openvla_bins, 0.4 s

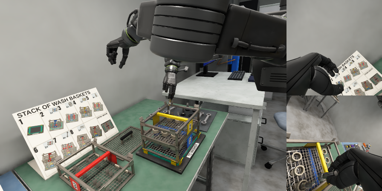R 133 5 804, -13 93 34, -11 32 -94, 6, tips 13 29 104, 20 47 105, 6 48 105, -9 35 47, -18 34 43. L -101 -124 629, -23 83 50, 77 47 -43, 26, tips 12 -20 105, 20 -59 105, 5 -58 105, -9 -34 56, -18 -33 50. Base. Camera 502, -8 -95 -31

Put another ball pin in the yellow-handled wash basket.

83 148 83 128 128 128 0 128 128 128 128 128 128 128 128 128 128 128 128 128 128 128 128 128 128 128 128 128 82 128 128 128 128 128 128 128 128 128 128 128 128 128 128 128 128 128 128
